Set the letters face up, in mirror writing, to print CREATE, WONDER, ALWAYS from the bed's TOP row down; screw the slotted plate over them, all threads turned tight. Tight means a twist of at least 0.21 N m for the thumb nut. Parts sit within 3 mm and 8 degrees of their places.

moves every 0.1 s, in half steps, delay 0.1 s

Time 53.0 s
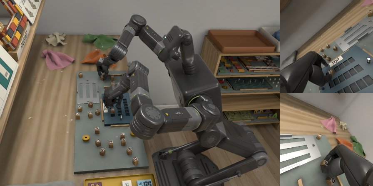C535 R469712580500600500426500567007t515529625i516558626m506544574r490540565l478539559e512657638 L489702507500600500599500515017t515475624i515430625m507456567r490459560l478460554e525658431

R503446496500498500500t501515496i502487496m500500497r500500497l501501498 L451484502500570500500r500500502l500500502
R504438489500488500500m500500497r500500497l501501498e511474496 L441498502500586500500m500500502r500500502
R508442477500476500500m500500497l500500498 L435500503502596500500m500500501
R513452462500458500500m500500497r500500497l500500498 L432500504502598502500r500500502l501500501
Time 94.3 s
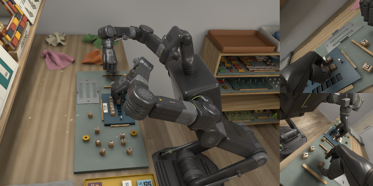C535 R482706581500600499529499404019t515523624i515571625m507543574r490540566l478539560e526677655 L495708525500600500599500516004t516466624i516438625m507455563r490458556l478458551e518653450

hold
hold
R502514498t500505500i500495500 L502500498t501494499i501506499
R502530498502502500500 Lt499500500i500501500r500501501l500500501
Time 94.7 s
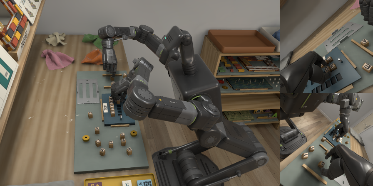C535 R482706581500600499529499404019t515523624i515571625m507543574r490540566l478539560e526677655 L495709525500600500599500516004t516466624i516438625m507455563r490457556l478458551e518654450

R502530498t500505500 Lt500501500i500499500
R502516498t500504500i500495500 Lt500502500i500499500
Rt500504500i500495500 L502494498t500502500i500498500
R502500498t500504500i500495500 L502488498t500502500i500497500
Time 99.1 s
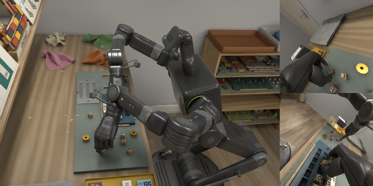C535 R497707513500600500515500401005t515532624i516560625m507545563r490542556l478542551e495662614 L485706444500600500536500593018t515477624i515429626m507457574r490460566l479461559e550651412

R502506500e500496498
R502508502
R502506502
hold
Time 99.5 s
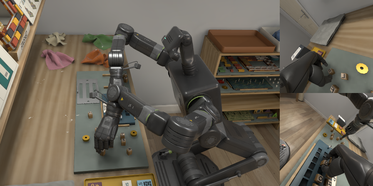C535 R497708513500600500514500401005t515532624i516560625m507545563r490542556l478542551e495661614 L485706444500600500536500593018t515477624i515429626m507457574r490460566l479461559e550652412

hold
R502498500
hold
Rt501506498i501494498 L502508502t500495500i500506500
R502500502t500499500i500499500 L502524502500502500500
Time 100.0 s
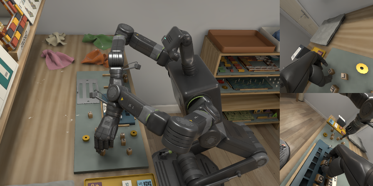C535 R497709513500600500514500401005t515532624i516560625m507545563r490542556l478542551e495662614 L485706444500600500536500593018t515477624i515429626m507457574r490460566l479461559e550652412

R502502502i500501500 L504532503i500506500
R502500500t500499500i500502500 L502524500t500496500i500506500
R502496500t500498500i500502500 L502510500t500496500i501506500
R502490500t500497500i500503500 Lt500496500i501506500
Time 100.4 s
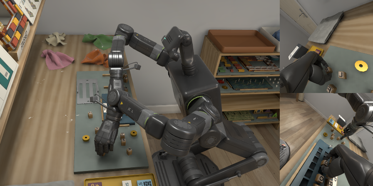C535 R497709513500600500514500401008t515530624i516562625m507545563r490542556l478542551e495662614 L485711444500600500537500593009t515471624i515437626m507457574r490460566l479461559e549654411

R502478502t500493500i499508500m500499504r500500503l500499501 Lt500496500i501506500
R502462502t500495500r500499504l501498505 L502498502t500497499i500505498
R502450511500498500500t500496500m500498508r500497505l500499504 Lt500493498i501509497m500500498r500499498l500500498
R506448525500494500500m499500506r500499506l500499503 Lt501488496i502513495m500500497r500500497
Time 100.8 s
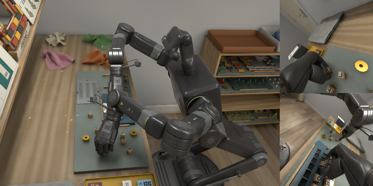C535 R497704513500600500514500401017t515524624i515569626m507544566r490541559l478540554e496661614 L485711444500600500537500593006t515470625i515440626m507457574r490460566l479461559e549654411

R509458550500488500500m499500506l500500502e518496536 L502484502t501487496l501500497
R513478577500482500500r500501503 L502462502t501486496i502513496m500500497r500500497
R517492600500476500500r500500502l501500502 L504442511500504500500m500500497r500500497l501499497
R520500617500472498500m500500502 L509438528500514500500m500500497e506472511
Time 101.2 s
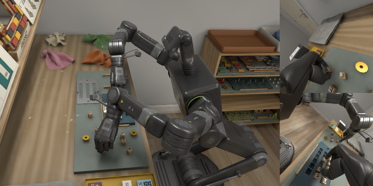C535 R498697525499600500523500403019t515523624i515571626m506543573r490541564l478540557e499660621 L485707444500600500537500593005t515469624i516441626m507457570r490460562l479461556e549653411

R520500619500472498500r500500502l500500502 L515444555500526500500t502487496m500500497r500500497l500500498e503468515
R517498609500474498500 L522454583500540500500m500500497l500500498e497470520
R515508590502478500500m500501500 L530468609500554500500e488474524
R511524565502484500500 L533482624500564500500m500500497r500499498l500499498e481478527
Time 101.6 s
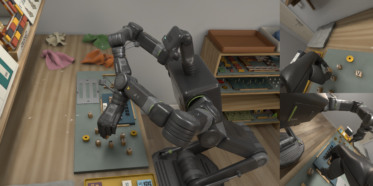C535 R501698547500600499541499409019t515523624i515571626m506543574r490541566l478540559e508668638 L488697457500600500556500583005t515469624i516441626m507457567r490460559l479460553e550647414

R507536540502490500500l501499501 L536494632500568500500e474478534
R505538517 L535500636500568500500
R502528502 L534500630502566500500m500499498r500499499l500499499
R502514498 L532500619502562498500
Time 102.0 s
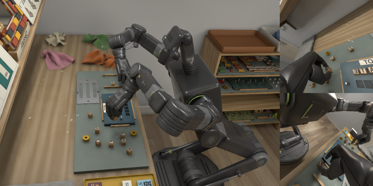C535 R502705554500600500546500411019t515523624i515571626m506544574r490541566l479539560e513673645 L494696483500600499587501549005t515468624i516441626m507456564r490459557l479459552e545642421

L528504596502550498500e471492536
R502498500500500500500 L520516569502536500500r499499499
L513528541502520500500
L505540517502510500500
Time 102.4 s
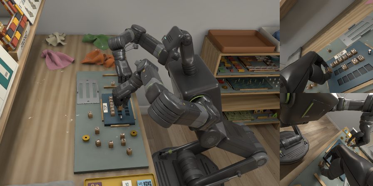C535 R503706555500600500546500411019t515523624i515571626m506544574r490541566l479539560e513674645 L499698501500600499598500519005t515468624i516441626m507455563r490458556l478459551e539640428

L502540502
L502534498
L502520498
hold
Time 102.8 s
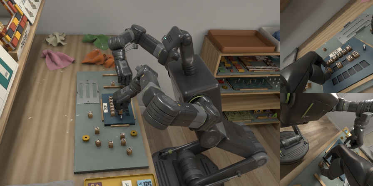C535 R502706555500600500546500411019t515523624i515571626m506544574r490541566l479539560e513674645 L499706503500600500599500517005t515468624i516441626m507455563r490458556l478459551e535644429

hold
L502498498
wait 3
R503498496
L503498496
hold
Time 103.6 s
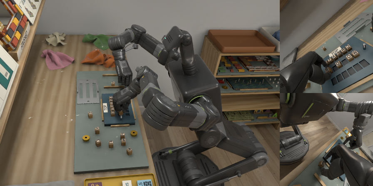C535 R502706554500600500546500411019t515523624i515571626m506544574r490541566l479539560e513674645 L499707503500600500599500517005t515468624i516441626m507455563r490458556l478459551e535645429

hold
hold
L500498500
L498500500
L498502498500498500500
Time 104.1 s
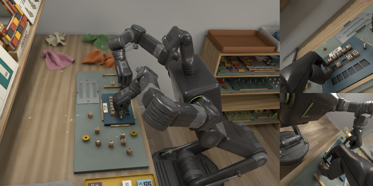C535 R503706554500600500546500411019t515523624i515571626m506544574r490541566l479539560e513674645 L499707502500600500599500517005t515468624i516441626m507455563r490458556l478459551e535645429

L500504498
L502506498
L502508500
L502506500
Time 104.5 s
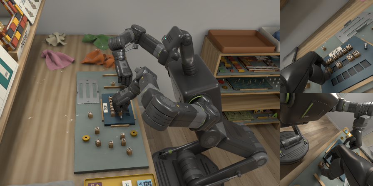C535 R503706554500600500546500411019t515523624i515571626m506544574r490541566l479539560e513674645 L498708502500600500598500518005t515468624i516441626m507455563r490458556l478459551e534645429

hold
hold
hold
R503514496t500504500i500494500 L502500498t501494499i501507498
R503530496 L502502498t501500500i500501500
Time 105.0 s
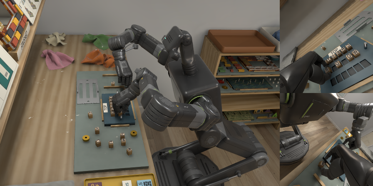C535 R503706554500600500546500411019t515523624i515571626m506544574r490541566l479539560e513674645 L498709502500600500598500518005t515468624i516441626m507455563r490458556l478459551e534646429

R502530498t500504500i500494500 Lt500501500i500499500
R502518498t500504500i501494500e503502505 L502498498t500501500i500498500
Ri501494500 L502492498t500502500i500498500
Rt500503500i501494500 L502486498t500502500i500497500
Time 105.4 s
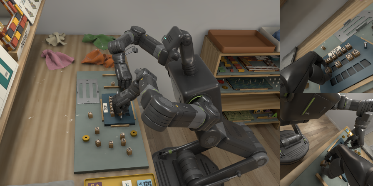C535 R503711554500600500546500411011t515528624i515564626m506544574r490541566l479539560e513676645 L498709502500600500598500518008t515471624i515439626m507455563r490458556l478459551e534646429

Rt500504500i500494500 L502470498t500508500i500490500m500500503r500500503l500501502
Rt499500500i500498499 L503456496t500506500i500491499m500501504r500501504l501502505e517482495
R502498498500502500500t500505499i501494498m500500499r500500499l500500499 L503448482500502500500t500503500m499501508r501503505l500501504e530482481
R502494498t501510497i502490496m500500497r500500497l500500498 L507452463i500498500m499501507r500501505e541492463
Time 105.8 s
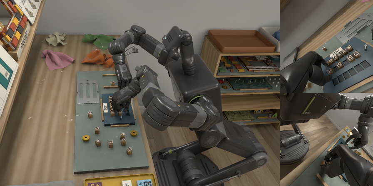C535 R503712554500600500546500411007t515530625i516560626m506544574r490541566l479539560e513675645 L498704502500600500598500518018t515476624i516431626m507456565r490458559l478460553e536644429

R502474498t502514496i502488496l501500497 L510468433500504500500m499500506r500500504l500500502e556514437
R501452496500498500500m500500497r500500497 L514488407500506500500m500500502r500499503e572536415
R499438484500488500500i501487496m500500497r499500497l501501497 L518496385500506500500m500500502r500500502
R499440469500476500500m500500497 L520500376500506500500m500500502r500500502l500500502
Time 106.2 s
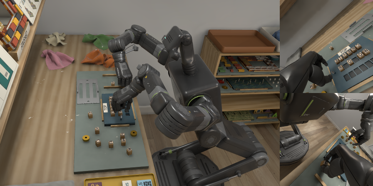C535 R503707554500600500546500411006t515531624i516559625m506544571r491541564l479539557e513674645 L500698490500600500599500515018t515476624i516429626m506457572r490459564l478460557e547646417

R498450445502458500500i502487496m500500497r500500497l500500498 L520510378500506500500
R493462426502442500500m500500497r500500497l500500498 L517522393500506500500
R490478407500426500500e415478361 L512536419l501500501
R489490399500418500500m500500497r500501497l500501498e424486344 L510542445500502500500
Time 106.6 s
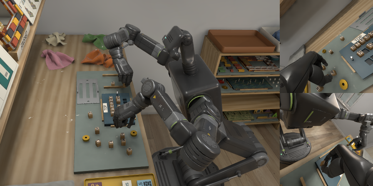C535 R502697544500600500568500426006t515531624i516558626m506544568r490540560l479539554e502669630 L504700466500600500599500511018t515476624i516429626m506457574r490459566l478460559e568661400

R490498393500414500500e436492324 L507528473
R490500395500416500500e455498319 Ll500501501
R491498403500422502500m500501498r500501498l500501499e477498333
R493500415500432502500e495496353
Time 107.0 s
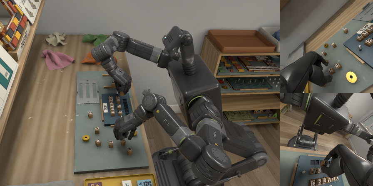C535 R499696522501600500597500476006t515531624i516558626m506544565r490541558l479540552e489667597 L505706459500600501600500510018t515476624i516429626m506457574r490459566l479460559e576667397

R497510437500448500500
R497522457500464500500m500500499r499501499l500501499
R497536481498482502500
R499542496
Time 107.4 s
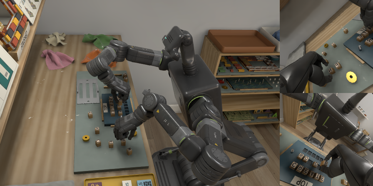C535 R498698508501600501599499514006t515531624i516558626m506545563r490542556l478541551e489667573 L505706459500600500600500510018t515476624i516429626m506457574r490459566l478461560e575667397

R502536502
R502526502
hold
R502504502
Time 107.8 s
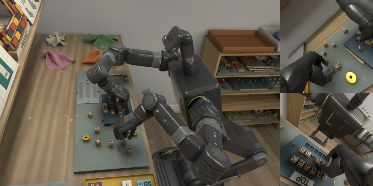C535 R498706507500600500598500517006t515531624i516558626m506545563r490543556l478542551e489672572 L505706459500600500600500510018t515476624i516429626m506457574r490459566l478461560e575667397

hold
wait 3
R501498506 L499498504
hold
hold
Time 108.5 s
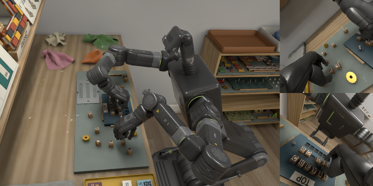C535 R498707507500600500599500517006t515531624i516558626m506545563r490543556l478542551e488672573 L505706459500600500600500510018t515476624i516429626m506457574r490459566l478461560e575667397

hold
hold
R504498503500502500500
R506500503500506500500
R506502503
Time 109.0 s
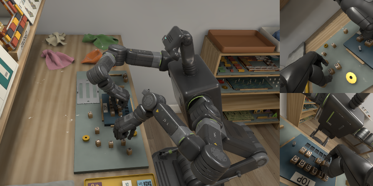C535 R498707508500600500599500516006t515531624i516558626m506545563r490543556l478542551e488672573 L505706459500600500600500510018t515476624i516429626m506457574r490459566l478461560e575667397

R504504503500502500500
R502506502e500498498
R502508502
R502504502
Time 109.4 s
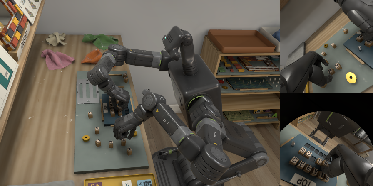C535 R498708508500600500599500515006t515531624i516558626m506545563r490543556l478542551e488673574 L505706459500600500600500510018t515476624i516429626m506457574r490459566l478461560e575667397

hold
hold
R502500502t501510498i501491497 L503514505t500497500i500504500
Rt500503499i500497499 L503530505t500495500i500507500
Rt500499500i500501500 L502530502
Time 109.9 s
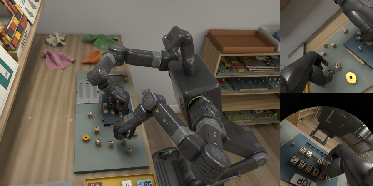C535 R498709508500600500599500515006t515530624i516558626m506545563r490543556l478542551e488673574 L505707459500600500600500510018t515476624i516429626m506457574r490459566l478461560e575667397

Rt500499500i500501500 L502518500t500495500i500507500
R502494502t500498500i500502500 Lt500496500i500507500
R502486502t500498500i500502500 Lt499496500i500507500
R502470502t500494500i499507500m500500502r500499501l500499501 Lt499496500i500508499
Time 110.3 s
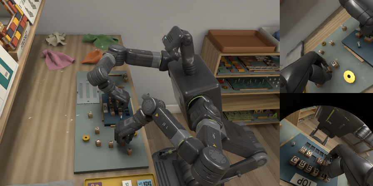C535 R498709508500600500599500515009t515528624i516560626m506545563r490543556l478542551e488673574 L505712459500600500600500510008t516470625i516438626m506457574r490459566l478461560e575669396

R501456504t500493500i499510500m500501504r501497503 Lt500496499i501506498l501500499
R503448519500506500500t500496500m500500505r500498506l501498505 Lt501491497i501509496m500500498r500500498l501499498
R503452539500512500500t500499500m500498508l501499503e500476536 L502492502t502486495i502513495m500500497r500500497l501500497
R506468570500520500500m500498506r500500503l501499506e498484579 L501472504l501500497e500486502
